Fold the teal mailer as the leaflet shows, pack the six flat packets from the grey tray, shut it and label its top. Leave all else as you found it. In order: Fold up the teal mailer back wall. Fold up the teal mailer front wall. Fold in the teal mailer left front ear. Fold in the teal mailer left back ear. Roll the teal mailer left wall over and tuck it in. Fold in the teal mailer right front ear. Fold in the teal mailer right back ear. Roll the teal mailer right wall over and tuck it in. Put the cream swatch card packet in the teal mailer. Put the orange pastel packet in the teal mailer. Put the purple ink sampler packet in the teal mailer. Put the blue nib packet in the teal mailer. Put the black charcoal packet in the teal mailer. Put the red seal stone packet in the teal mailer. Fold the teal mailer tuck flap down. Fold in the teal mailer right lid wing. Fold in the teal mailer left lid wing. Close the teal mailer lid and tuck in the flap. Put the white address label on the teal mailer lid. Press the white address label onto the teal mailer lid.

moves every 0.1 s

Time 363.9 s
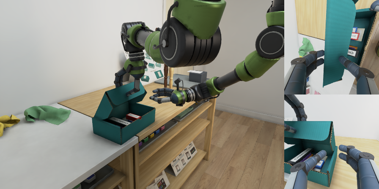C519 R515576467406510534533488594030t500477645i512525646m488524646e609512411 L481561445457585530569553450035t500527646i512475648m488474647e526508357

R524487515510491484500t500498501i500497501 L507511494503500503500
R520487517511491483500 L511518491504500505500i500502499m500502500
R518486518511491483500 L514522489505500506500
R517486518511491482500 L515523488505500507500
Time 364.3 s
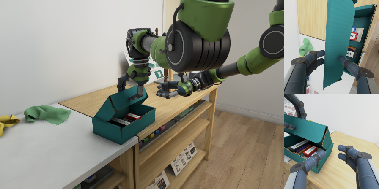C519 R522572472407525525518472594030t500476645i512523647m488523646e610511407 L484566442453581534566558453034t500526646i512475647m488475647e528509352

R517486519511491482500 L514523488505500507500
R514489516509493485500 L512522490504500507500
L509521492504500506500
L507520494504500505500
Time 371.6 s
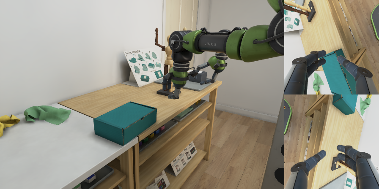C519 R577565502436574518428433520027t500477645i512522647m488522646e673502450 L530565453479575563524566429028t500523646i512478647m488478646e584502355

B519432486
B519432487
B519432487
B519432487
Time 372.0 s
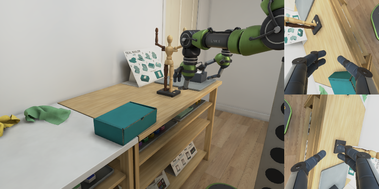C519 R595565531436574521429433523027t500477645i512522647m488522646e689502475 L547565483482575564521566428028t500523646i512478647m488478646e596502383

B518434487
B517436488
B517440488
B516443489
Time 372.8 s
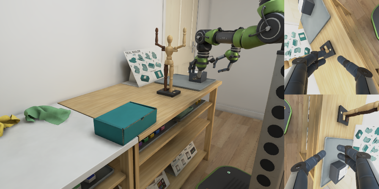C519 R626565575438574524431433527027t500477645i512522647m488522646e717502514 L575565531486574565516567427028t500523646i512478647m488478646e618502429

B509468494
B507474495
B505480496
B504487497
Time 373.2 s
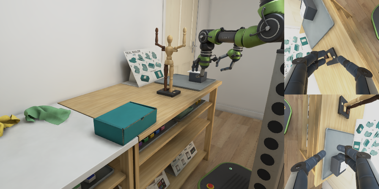C519 R633565584438574525431433528027t500477645i512522647m488522646e724502523 L581565540486574565515567427028t500523646i512478647m488478646e625502440

B502494499
B503495499
B509488497
B518478495
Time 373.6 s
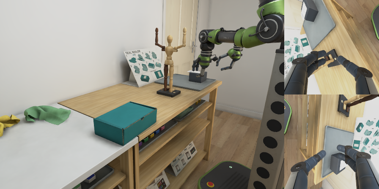C519 R635564587438574526431433528027t500477645i512522647m488522646e726502527 L583565544487574566515567428028t500523646i512478647m488478646e626502444

B526467493
B532459491
B535453490
B537451489
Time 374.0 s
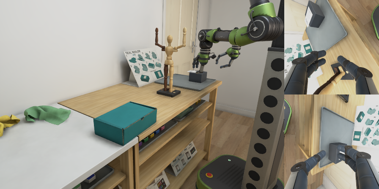C519 R642565609439574527432433531027t500477645i512522647m488522646e731502545 L589565567489574566513567427028t500523646i512478647m488478646e628502465

B537451489
B534455490
B529461491
B524469493
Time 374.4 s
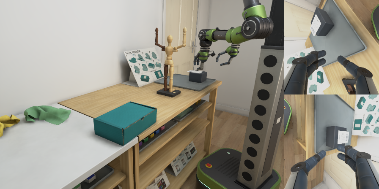C519 R652565636440574529433433533027t500477645i512522647m488522646e738502567 L598565596491575566510567426028t500523646i512478647m488478646e634502490

B517479495
B508490498
hold
hold
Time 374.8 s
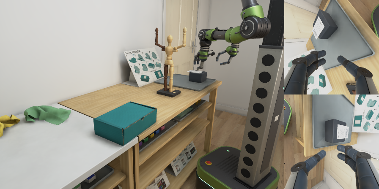C519 R654565641440574530433433533027t500477645i512522647m488522646e741502574 L599565601491574566510567426028t500523646i512478647m488478646e636502497

hold
hold
hold
hold
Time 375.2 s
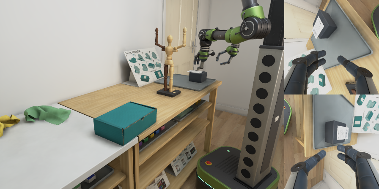C519 R654565640440574530433433533027t500477645i512522647m488522646e740502573 L599565600491574566510567426028t500523646i512478647m488478646e635502497

hold
hold
hold
R507498518499499493500 L496491512501507499500t500499500i500501500m500501500
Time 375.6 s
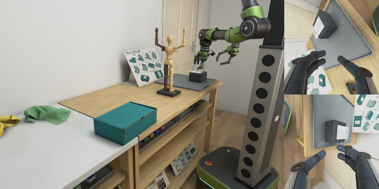C519 R654565640440575530433433533027t500477645i512522647m488522646e741502574 L599565600491574566510567426028t500523646i512478647m488478646e635502497

R516496538498497487500 L492483527503515499500
R525494552495495484500 L488477538504521498500
R532493554493494484500 L488476541505522498500
R538491550492493488500 L489476541505522498500
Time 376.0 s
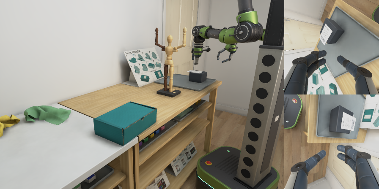C519 R663563656452585522421447532028t500477645i512522647m488522646e726507577 L596557612509571570495570429026t500522646i512479647m488479646e634506508

R543489544492492492500 L490477538506522498500
R550488536493491497500 L491478536506522497500
R555487529494492501500 L491478534506522497500
R559486521496495505500 L491479533506522498500
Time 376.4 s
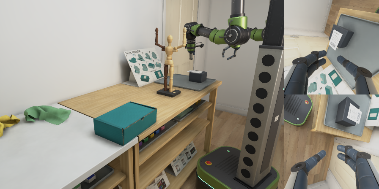C519 R679559668452587510417451528028t500477645i512522647m488522646e714510584 L593550625529566570479575438026t500522646i512479647m488479646e627511523

R561485515499498507500 L491480533506522498500
R562484508502501508500 L491481532506523498500
R562482503504504508500 L490482531505523498500
R562480497506507508500 L490482530505522498500
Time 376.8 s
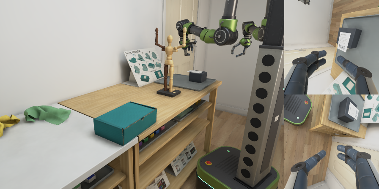C519 R697555672445583511422444528028t500477645i512522647m488522646e707511585 L590544635546561564468579448026t500522646i512479647m488479646e618512538

R561479491507509507500 L490482529505522498500
R559477486508511506500 L489483528505522498500
R554477484508512505500 L489483527504523498500
R538483487506510504500 L488483526503523498500
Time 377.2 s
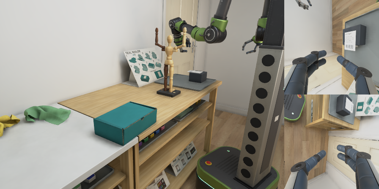C519 R717547669440576525431435532028t500477645i512522647m488522646e700510585 L587539645564556553458583463026t500522646i512479647m488479646e608510552

L488482526503522497500
L488482525503522497500
L488481524503522497500
L489480522502523497500
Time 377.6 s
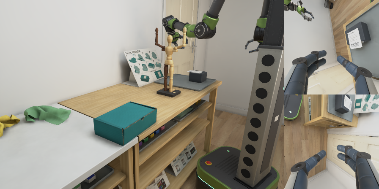C519 R721545667440574530434433533028t500477645i512522647m488522646e698510586 L583532654579551533453586480026t500522646i512479647m488479646e597504567

L489479521502523497500
L490477519502523497500
L491477517501521496500
L494483511500515497500
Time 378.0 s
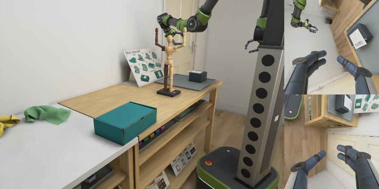C519 R721545667440574530433433533028t500477645i512522647m488522646e698510586 L579525660587547512453588493026t500522646i512479647m488479646e588495582

hold
hold
R501499498
hold
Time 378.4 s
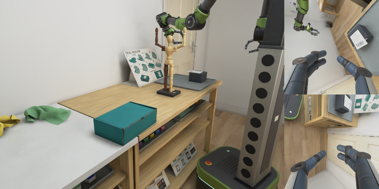C519 R722545667440574530434433533028t500477645i512522647m488522646e698510586 L579523661588547508454588495026t500522646i512479647m488479646e586492586

hold
hold
hold
R500503499e500503500 L500503499e500503500
R501509499e500509500 L501508499e500509500
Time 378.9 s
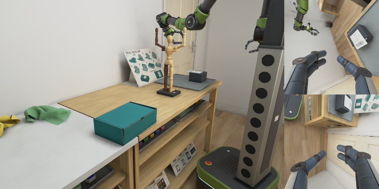C519 R722545667440574530433433533028t500477645i512522647m488522646e698510586 L579524661588547508454588495026t500522646i512479647m488479646e586492586

R501516499e500517500 L501516499e500517500
R501523499e500523500 L501523499e500523500
R500530499e500526499 L500530499e500526500
R500531499e500527499 L500531499e500527500
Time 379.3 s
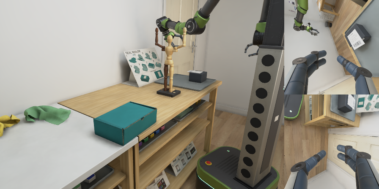C519 R722554667440574530434433533028t500477645i512522647m488522646e698517585 L579533661588547508454588495026t500522646i512479647m488479646e586499586

R500531499e500527499 L500531499e500527500
R500528499e500527499 L500528499e500527500
R501527499e500527500 L500527499e500527500
R501526499e500527500 L501526499e500527500
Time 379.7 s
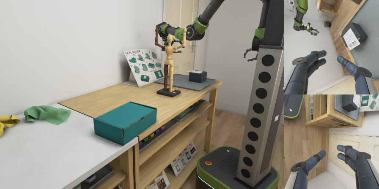C519 R722564667440574530434433533028t500477645i512522647m488522646e698526585 L579543661588547508454588495026t500522646i512479647m488479646e586508586

R501526499e500527500 L501525499e500527500
R500527499e500527500 L501526499e500527500
R500526499e500527500 L500526499e500527500
R500527499e500527500 L500527499e500527500
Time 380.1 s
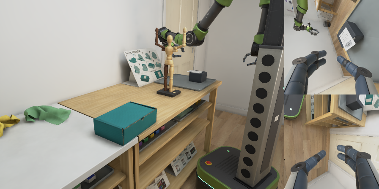C519 R722573667440574530434433533028t500477645i512522647m488522646e698535585 L579552661588547508454588495026t500522646i512479647m488479646e586517586

R500526499e500527500 L500526499e500527500
R500526499e500527500 L500526499e500527500
R501523499e501527500 L500523499e500527500
R501518499e501525501 L500517499e499524501
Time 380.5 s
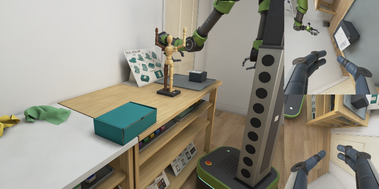C519 R722582667440574530434433533028t500477645i512522647m488522646e698545585 L579560661588547509454588495026t500522646i512479647m488479646e586526586

R501510499e501517501 L501510499
hold
hold
hold
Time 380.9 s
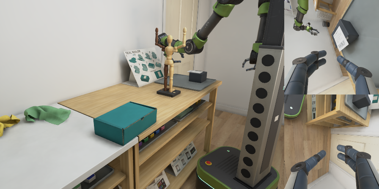C519 R722583667440574530433433533028t500477645i512522647m488522646e698549586 L579562661588547509454588495026t500522646i512479647m488479646e586530586

L503514499505501494500
L506529500510503489500
L509541500514503484500
L510544500514503483500
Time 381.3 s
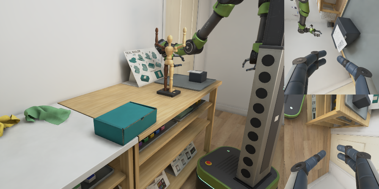C519 R722583667440574530434433533028t500477645i512522647m488522646e698549586 L581571661594534510466594506026t500522646i512479647m488479646e585531585

L512543500511502484500
L514541500507501487500
L517536500503501490500
L519530501500500493500
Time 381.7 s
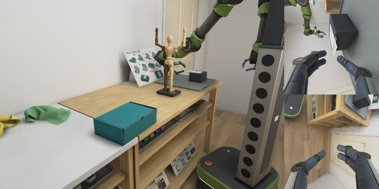C519 R722583667440574530433433533028t500477645i512522647m488522646e698549586 L586585662598517509481597514026t500522646i512479647m488479646e582527587

L521519501
L523510501
L524504501
L524501500
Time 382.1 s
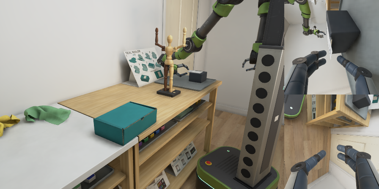C519 R722583667440574530433433533028t500477645i512522647m488522646e698549586 L593588663598515510483598513026t500522646i512479647m488479646e585528588

L520500500
L516500500
hold
L505500499
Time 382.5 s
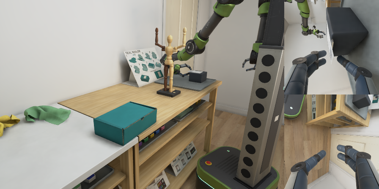C519 R722583667440574530434433533028t500477645i512522647m488522646e698549586 L599589663598516510483598513026t500522646i512479647m488479646e589531586

hold
L501499499
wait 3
Lt500496500i500504500m500504500
Lt500495500i500505500m500505500
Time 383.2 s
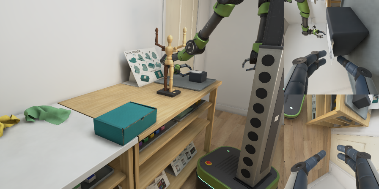C519 R722583667440574530434433533028t500477645i512522647m488522646e698549586 L599589663598516510483598513026t500522646i512479647m488479646e589531586

Lt500495500i500505500
Lt500495500i500505500m500505500
Lt500495500i500505500m500505500
Lt500495500i500505500m500505500
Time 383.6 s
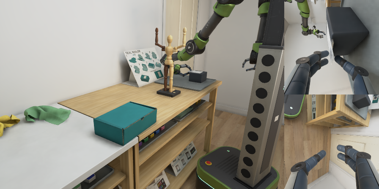C519 R722583667440574530434433533028t500477645i512522647m488522646e698549586 L599589663598516510483598513012t500515646i512485647m488486647e589531586

Lt500495500i500505500m500505500
Lt500495500i500505500m500505500
Lt500495500i500505500m500505500
Lt500495500i500505500m500505500
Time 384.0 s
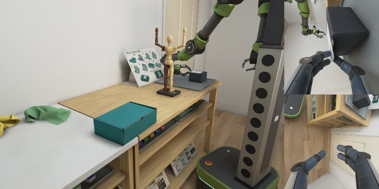C519 R722583667440574530434433533028t500477645i512522647m488522646e698549586 L599589663598516510483598513001t500509646i512490647m488491647e589531586

Lt500499499i500502499m500501499
Lt500494497i500506497m500504498
Lt500489494i500510495m500507496
Lt500485492i500513494m500510495
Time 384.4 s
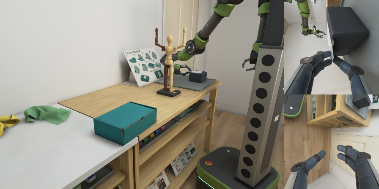C519 R722583667440574530434433533028t500477645i512522647m488522646e698549586 L599589663598516510483598513000t500507645i512491647m488494646e589531586

Lt500487493
Lt500487493i500513494m500510496
hold
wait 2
L499498499
